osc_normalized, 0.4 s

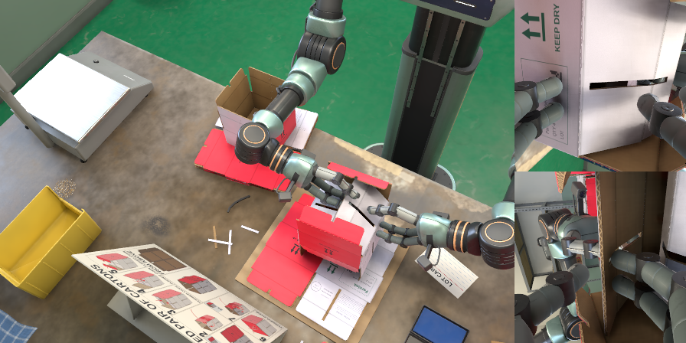R 511 25 263, -7 97 -24, 1 -24 -97, 18, tips 0 -18 146, 12 17 146, -12 17 147. L 505 98 210, 11 -92 -38, 4 -38 93, 60, tips 0 39 145, 12 -38 146, -12 -38 146. Base. Camera 943 203 1151, -37 -36 -85, -55 83 -12

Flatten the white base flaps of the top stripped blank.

[0.002, -0.156, 0.064, -0.009, -0.012, -0.014, -0.37, 0.000, -0.210, 0.002, 0.000, 0.209, 0.002, 0.000, 0.210, 0.001, 0.000, -0.004, 0.027, 0.141, 0.015, -0.011, 0.29, 0.000, -0.055, -0.006, 0.000, 0.041, -0.003, 0.000, 0.043, -0.003, 0.000, 0.000, 0.000]
